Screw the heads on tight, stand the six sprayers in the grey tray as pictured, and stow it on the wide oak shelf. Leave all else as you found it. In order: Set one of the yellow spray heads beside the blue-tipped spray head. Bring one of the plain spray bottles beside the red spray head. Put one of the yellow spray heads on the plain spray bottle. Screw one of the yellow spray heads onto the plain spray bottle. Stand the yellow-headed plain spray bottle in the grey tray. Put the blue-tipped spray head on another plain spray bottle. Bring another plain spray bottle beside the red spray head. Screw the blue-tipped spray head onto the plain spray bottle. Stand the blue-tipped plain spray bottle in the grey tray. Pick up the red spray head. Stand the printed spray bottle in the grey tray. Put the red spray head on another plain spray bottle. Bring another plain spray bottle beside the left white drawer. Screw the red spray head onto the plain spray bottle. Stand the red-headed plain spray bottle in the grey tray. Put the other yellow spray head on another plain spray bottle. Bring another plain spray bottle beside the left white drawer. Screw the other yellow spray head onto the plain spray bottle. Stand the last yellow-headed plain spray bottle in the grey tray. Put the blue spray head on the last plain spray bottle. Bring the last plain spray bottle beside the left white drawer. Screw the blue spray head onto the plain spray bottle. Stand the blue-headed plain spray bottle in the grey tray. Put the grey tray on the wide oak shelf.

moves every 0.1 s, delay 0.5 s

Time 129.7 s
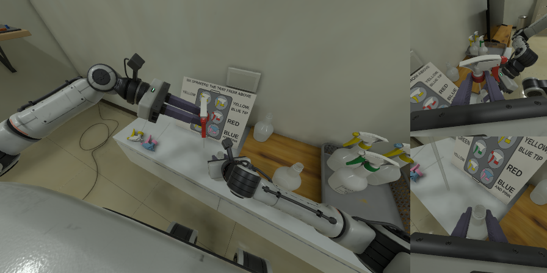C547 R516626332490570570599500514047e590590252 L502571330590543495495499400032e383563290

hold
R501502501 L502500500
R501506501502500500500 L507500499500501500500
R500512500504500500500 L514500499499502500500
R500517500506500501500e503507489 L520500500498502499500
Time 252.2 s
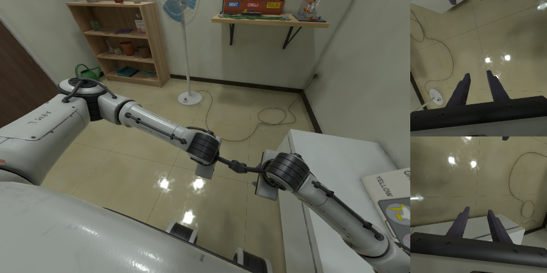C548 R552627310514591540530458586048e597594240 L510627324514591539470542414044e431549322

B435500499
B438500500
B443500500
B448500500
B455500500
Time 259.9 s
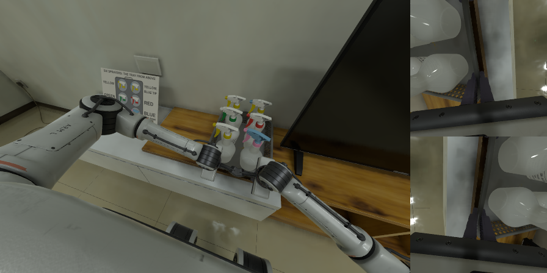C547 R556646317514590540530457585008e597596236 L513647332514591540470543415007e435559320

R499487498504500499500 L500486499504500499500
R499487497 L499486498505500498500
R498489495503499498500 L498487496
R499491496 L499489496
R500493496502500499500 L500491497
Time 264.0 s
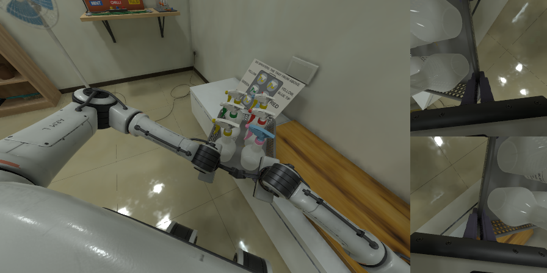C548 R554637313515589544530454583008e598596234 L512637328515589544470546416008e433555320

B443500500
B439500500
B435500500
B432500500
B431500500
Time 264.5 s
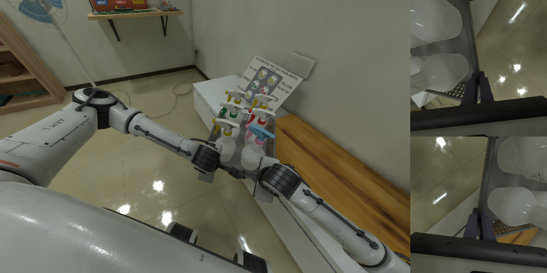C548 R554637313515589544530453583008e598596232 L512637328515589544470546417008e433555318

B430500499
B430500499
B431500500
B433500500
B435500500
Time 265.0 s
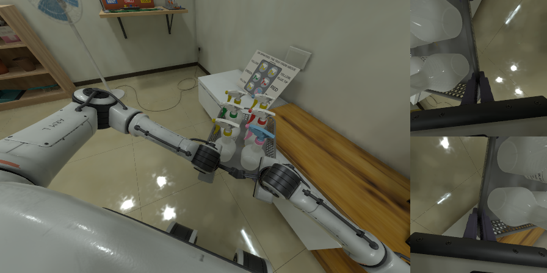C548 R554637313515588544530453583008e597596232 L512637328515589544470546417008e432555318

B438500500
B442500500
B446500500
B452500500
B458500499
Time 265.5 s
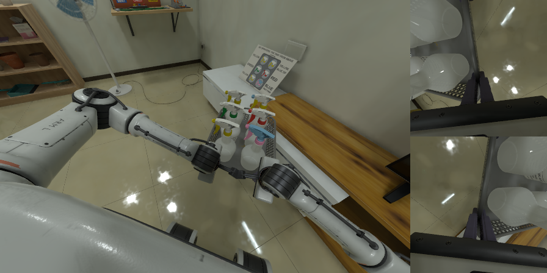C547 R554637313515588544530453583008e598596232 L512637328515589544470547417008e432555318

R500500500501500499500 B464500499
R500499500 B471500500
B478500500
B486500500
B493500500
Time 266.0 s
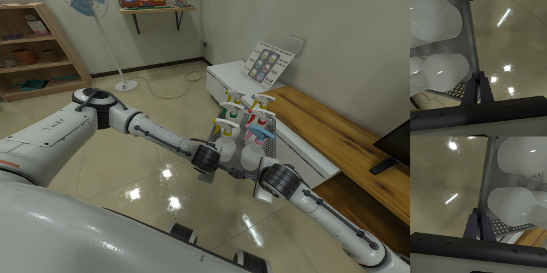C547 R554637313515588544530453583008e598596233 L512637328515588544470547417008e433555319

B499500497
B501500488
B500500477
L501497500 B499500466
R501499500 B500500456
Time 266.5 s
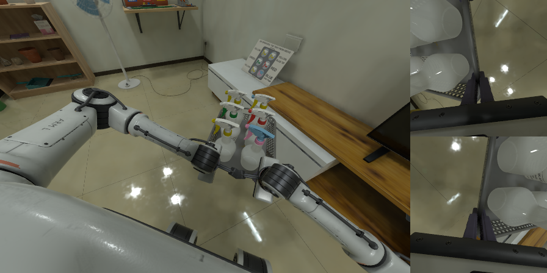C547 R554637313515588544530453583008e599596235 L512637328515588544470547417008e433555321

L502498501 B500500447
R501500500 B500500439
B500500433
B500500428
R500499499 B500500425
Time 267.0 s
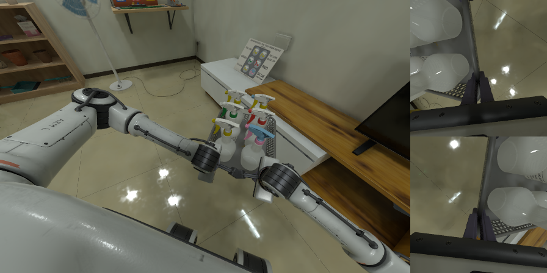C547 R554637313515589544530453583008e599596233 L512637328515589544470546417008e436555323

B500500423
B500500423
L501498501 B500500424
B500500428
L500498501 B500500433
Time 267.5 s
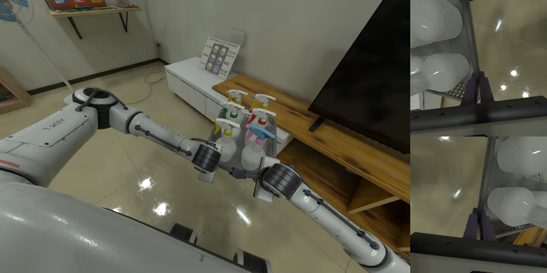C548 R554637313515589544530454583008e599596232 L512637328515589544470546417008e437555323

B500500439
B500500446
B500500454
R500499501 B500500464
B500500475
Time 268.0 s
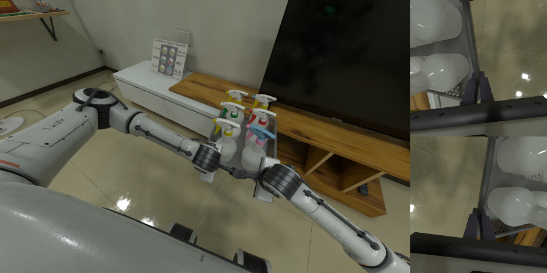C548 R555637313515589544530453583008e599596232 L512637328515589544470546417008e437555323

R499499501 L499498501 B500500486
hold
hold
hold
hold
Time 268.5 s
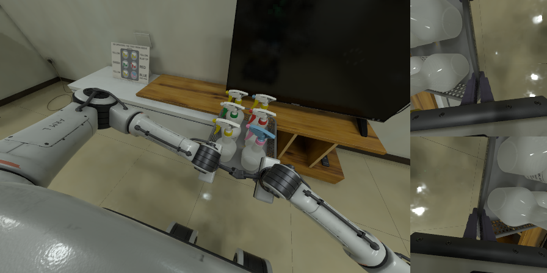C547 R554637313515589544530453583008e599596234 L512637328515589544470546417008e435555322

R500500500500500500500 L500499500501500499500
R500503500e500503500 L500501500e500502500
R500507501e500508499 L500506500e500508500
R501509500e500511499 L501508500503500498500e499512500
R501506500e500508500 L501505500503500498500e499510500
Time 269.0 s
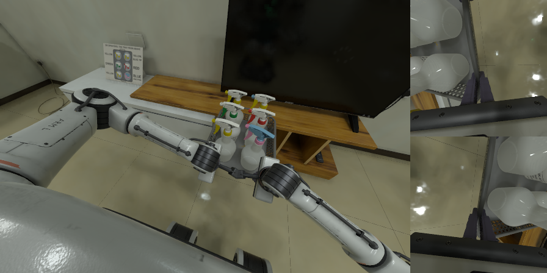C548 R554637313515589544530453583008e599596235 L512637328515589544470546417008e433555321

Le498503500
L500498501503500498500
hold
L500499500503500498500
hold
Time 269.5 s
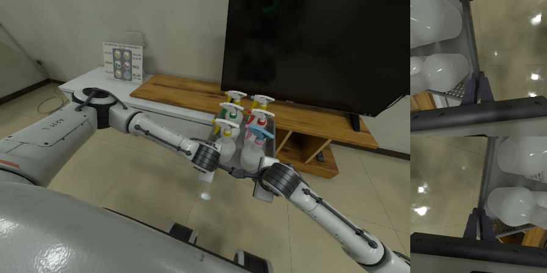C548 R554637313515589543530455584008e599596235 L511637327515589543470546416008e434555321

R500502500 L500501501
R500507500 L500506501
R501514500 L501513500
R501521501 L501519500
R501528501501499500500 L501527501503499498500
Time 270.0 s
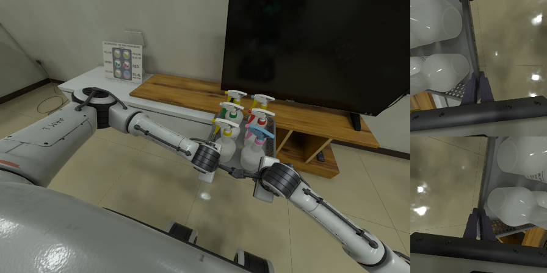C548 R554637313515589543530454584008e599596236 L511637327515589544471546416008e434554321

R502535501 L502534500
R502540501 L502539500
R502542501500500499500 L502541500502499498500
R502543501500499499500 L502542500
R502544500 L502543500e511522490
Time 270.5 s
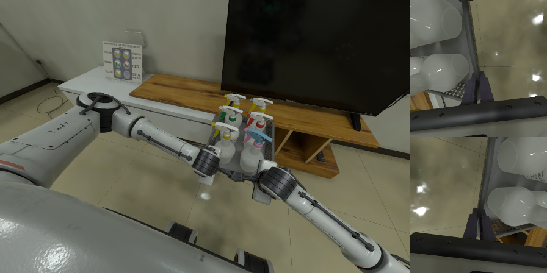C547 R554645313515589544529454584008e598598232 L512645327515589544471546416008e435560320

R502543501 L502543500503500498500e512522489
R501543501501499499500 L502543500503499498500e511525486
R502543501 L502543500e511526484
R502543500 L502542500503499498500e512526483
R501541500501500499500 L502540500e512524482
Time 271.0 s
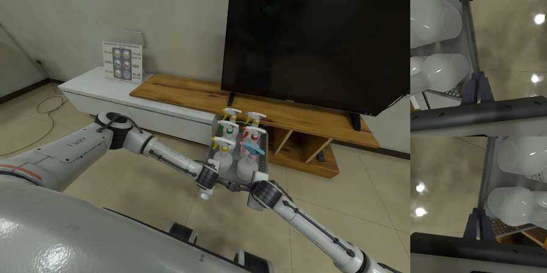C548 R555668314514589543528454585008e595601228 L512668327514589543473546415008e440573315

R501537501501499499500 L502537500e513523481
R501532501 L501532500503499498500e512520481
R501528500 L501527500e511517482
R501522501 L501521501e509514485
R501516501500500499500 L501516501e507512487
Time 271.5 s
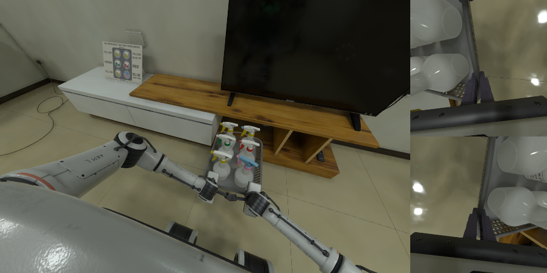C548 R556692314514589544526454585008e587605228 L513693327514589544474546415008e448586307

R501511500 L501511501502499498500e505509490
R500507501 L501506501e503506493
R500503500 L501502501e502504496
L501499501e500503497
Le499502498
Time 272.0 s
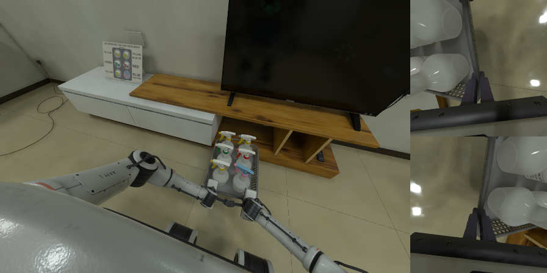C548 R557709314514589544525454585008e580607231 L513709327514589544475546415008e454594299

hold
R500500501
hold
hold
L502497502
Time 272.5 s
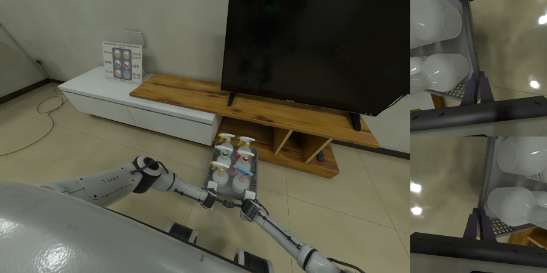C548 R557712314514589543525455586008e578608232 L514713326515589543476546414008e455595297

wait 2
L501498502
hold
R500499500501500499500 B501500500
B506500500
B514500500
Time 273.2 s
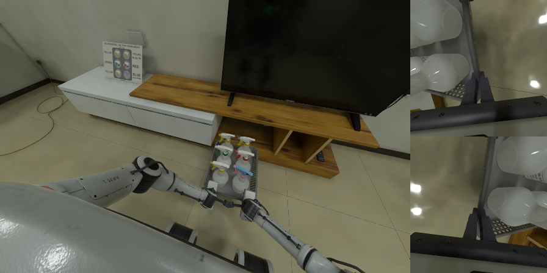C548 R557712315514589543525455585008e578608232 L514712327514589543475546415008e456595297

B524500500
B534500500
R500500500 B543500500
B550500500
B556500500
B560500501
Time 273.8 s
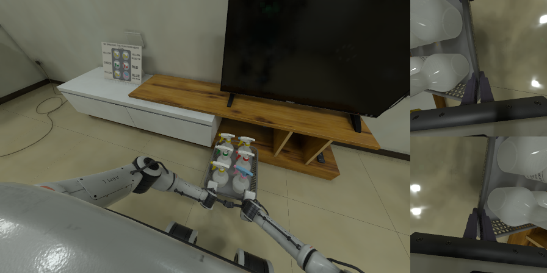C547 R557712315514589543525454585008e578608232 L514712327515589544475546415008e456595297

B564500501
B566500500
B567500500
B567500500
B565500500
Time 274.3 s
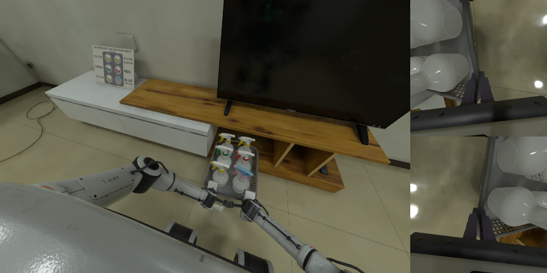C547 R557712314514589543525454585008e578608232 L514712327515589543475546415008e456595297

B561500500
B556500500
B551500500
B544500500
B535500500
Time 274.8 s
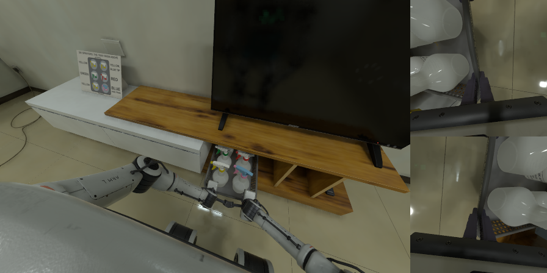C548 R557712314514589543525455585008e578608232 L514712327514589543475546415008e456595297

B526500500
B517500500
B508500500
hold
hold
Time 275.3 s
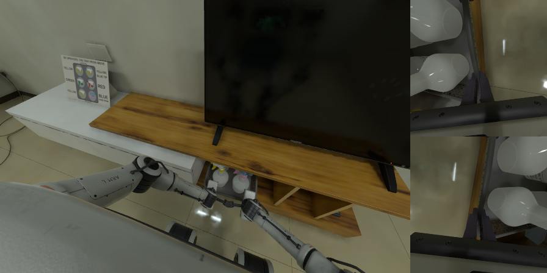C548 R557712314514589543525455585008e578608232 L514712327514589543475546415008e456595297

hold
hold
R501500502500500500500 L500499501502500498500
R501501503 L501500503
R502502505 L502501505
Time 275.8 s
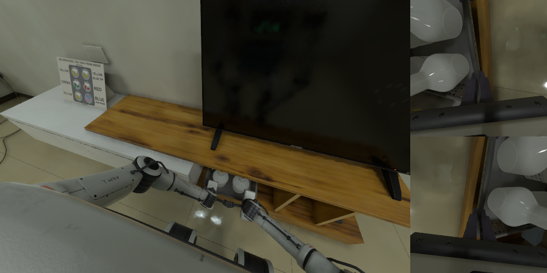C547 R557712314514589543525454585008e578608232 L514712327515589543475546415008e456595297

R503503506 L503502506
R503505506 L503504506502500498500
R502506504500500500500 L502505504501500498500
R501505503 L501505503501500498500
R501504502500500499500 L501504502501500498500
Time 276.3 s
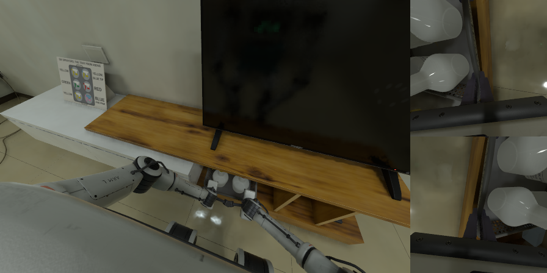C548 R557713315513589543525455586008e577608233 L514713328514589543475545414008e456595297

R501504501 L501504501
R500503500498500500500 L500503501500500499500
R500502500 L500502500
R500501500 L500501500
hold
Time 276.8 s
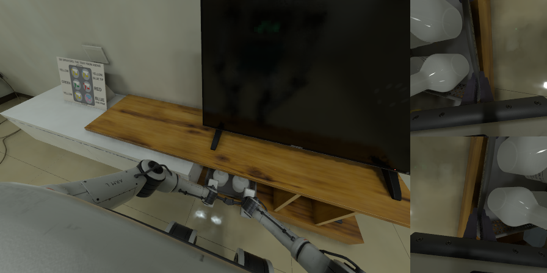C547 R558716317513590542525456586008e574607237 L515716330514590542475544414008e459597294

hold
hold
hold
hold
R500500499499500500500
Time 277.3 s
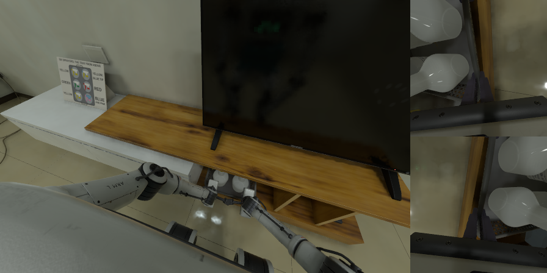C547 R558717318513590541525457587008e573607238 L515717330515589542475545414007e460597293

hold
hold
R500499500500500500522 L501501500497500501522
hold
hold
R499499500 L500500501
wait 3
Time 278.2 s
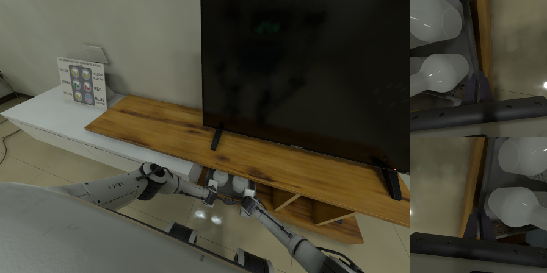C547 R558717317513591540526458587008e573607238 L515718330513591540474542413007e461597293

hold
hold
hold
R500499500
R500495498 L499496498
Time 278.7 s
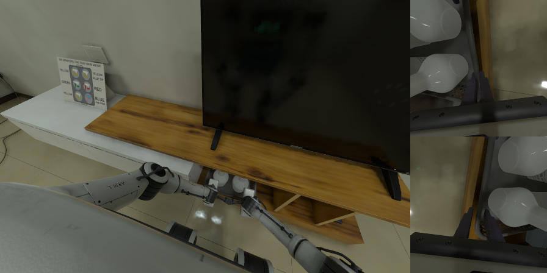C547 R558717317513591540526458587030e573607238 L515718330514591540474542413022e461597293

R499491496 L498490495
R498484493 L498483493
R496479490 L497479491
R497477489 L496477490
R497478490 L496478490e486488514
R498482492 L497482492e491489511
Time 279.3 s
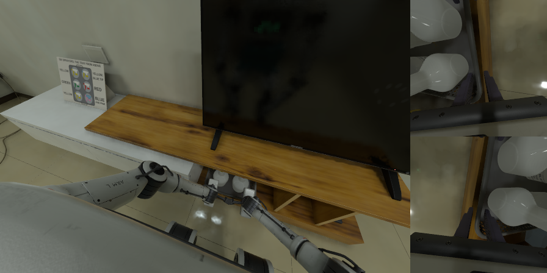C547 R558715316513591540525458587030e575607236 L515715329514591540474542413029e459596295

R498486493 L498486494
R498490495 L499490495
R499494497 L499493497
R500497499
hold
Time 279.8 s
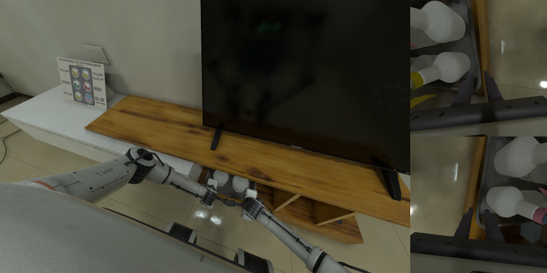C547 R556703311513591540525458587030e584607229 L513704324514591540474542413029e450590303

hold
hold
hold
hold
L499501499
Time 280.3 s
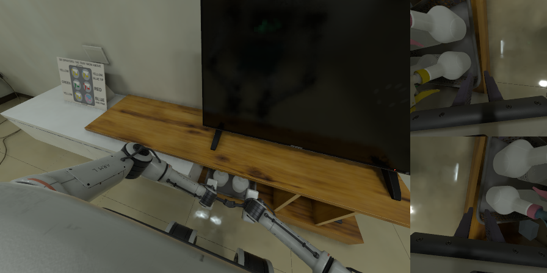C547 R556700310513591540526458587030e586606227 L512701322514591540474542413029e449589305

L499501498
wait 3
B495500500
B485500500
B471500500
B458500500
B448500500
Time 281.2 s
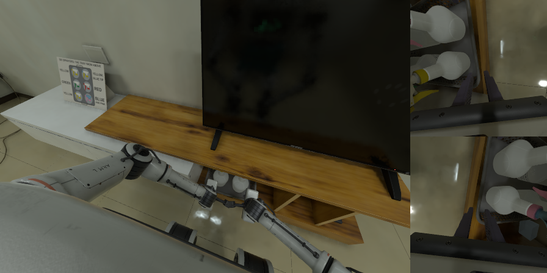C547 R556700310513591540526458587030e586606227 L512701322514591540474542413029e449589304

B443500500
B441500500
B443500500
B449500500
B460500499
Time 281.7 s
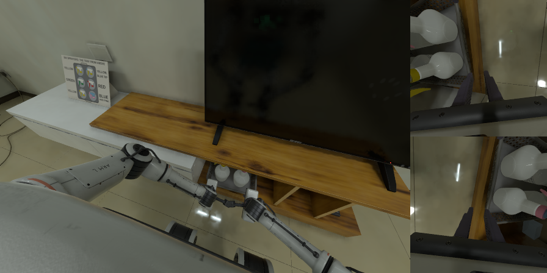C548 R556700310513591540526458587030e585606224 L512701322514591540474542413029e447589301

B472500499
B486500500
hold
hold
hold
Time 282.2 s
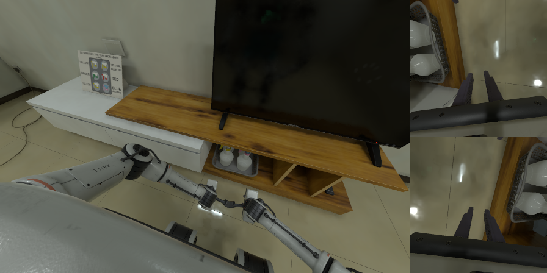C547 R556700310513591540525458587030e586606226 L512701322514591540474542413029e448589303

hold
hold
hold
hold
hold
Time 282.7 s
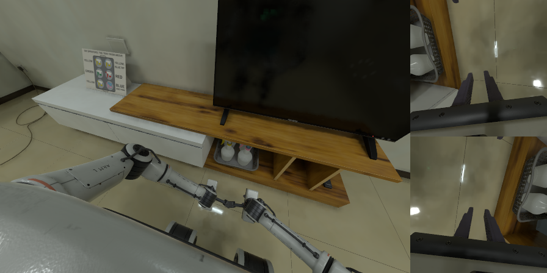C547 R556700310513591540525458587030e586606227 L512701322514591540474542413029e449589305

hold
hold
hold
hold
hold
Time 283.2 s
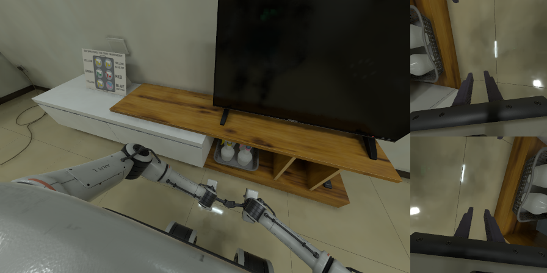C547 R556700310513591540526458587030e586606227 L512701322514591540474542413029e449589305

hold
hold
hold
hold
hold
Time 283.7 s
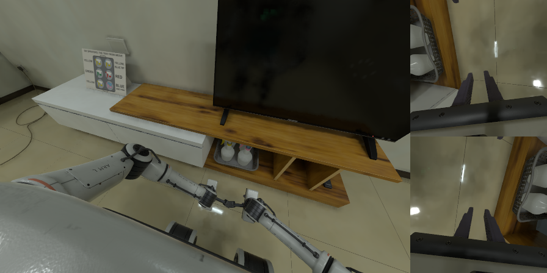C547 R556700310513591540525458587030e586606227 L512701322514591540474542413029e449589305

done
